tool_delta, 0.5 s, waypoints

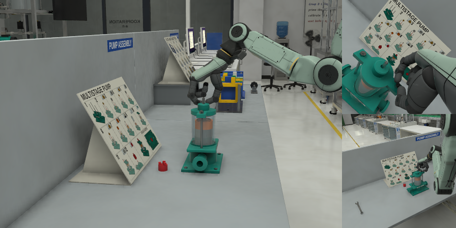R 109 263 1439, 0 100 0, -100 0 0, 0, tips 15 44 129, 32 66 132, 8 53 85, -13 50 75. Base. Camera 448, 0 20 98, 100 1 0

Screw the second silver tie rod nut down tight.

R501500501500500500500t509504497i494496497m500500499r500500500 B500500500
